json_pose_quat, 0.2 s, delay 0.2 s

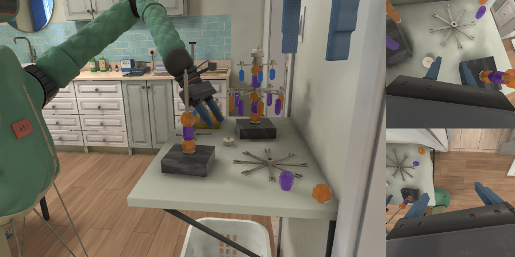R 732 -448 325, 0 0 -100, 0 -100 0, 110. L 683 -12 100, 46 -42 -78, -67 -74 0, 44. Base. Camera 552 -799 345, 8 94 -32, 99 -9 -4
{"right": {"position": [0.732, -0.448, 0.325], "rotation": [0.001, -1.000, 0.000, 0.001], "gripper": 0.110}, "left": {"position": [0.683, -0.012, 0.100], "rotation": [0.121, 0.880, -0.341, 0.306], "gripper": 0.044}, "base": [0.000, 0.000, 0.000]}

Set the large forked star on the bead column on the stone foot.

{"right": {"position": [0.731, -0.448, 0.325], "rotation": [0.000, -1.000, 0.000, 0.000]}, "left": {"position": [0.762, -0.069, 0.073], "rotation": [0.114, 0.886, -0.344, 0.289]}}
